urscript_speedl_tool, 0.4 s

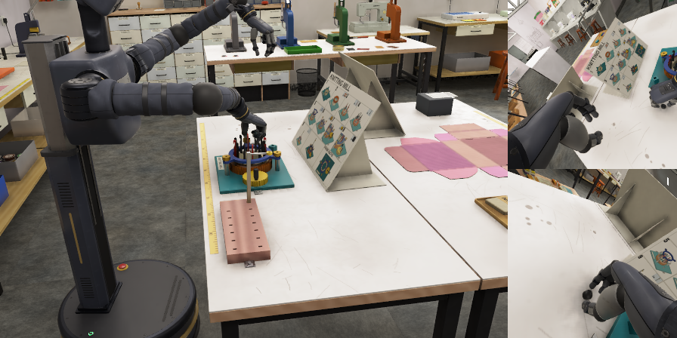R -23 610 1582, 0 100 0, 79 0 61, 14, tips 15 26 125, 15 67 125, 6 43 74, -10 40 66, -21 39 59. L 23 313 1778, 0 100 0, -89 0 45, 25, tips 15 -27 124, 24 -67 126, 6 -67 125, -10 -40 66, -22 -39 59. Base. Camera 629, -1 41 91, 100 3 0

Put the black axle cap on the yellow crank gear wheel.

speedl(in_tool([0.000, 0.000, 0.004, 0.00, 0.00, 0.00]), a=5) # right
rq_move(233) # right
set_thumb([0.000, 0.016, 0.000]) # right
set_index([0.000, -0.013, 0.000]) # right
set_middle([0.000, 0.000, 0.000]) # right
set_ring([0.000, 0.000, 0.000]) # right
set_little([0.000, 0.000, 0.000]) # right
speedl(in_tool([0.000, 0.000, 0.000, 0.00, 0.00, 0.00]), a=5) # left
rq_move(187) # left
set_thumb([0.000, 0.000, 0.000]) # left
set_index([0.000, 0.000, 0.000]) # left
set_middle([0.000, 0.000, 0.000]) # left
set_ring([0.000, 0.000, 0.000]) # left
set_little([0.000, 0.000, 0.000]) # left
set_base([0.000, 0.000, 0.000])
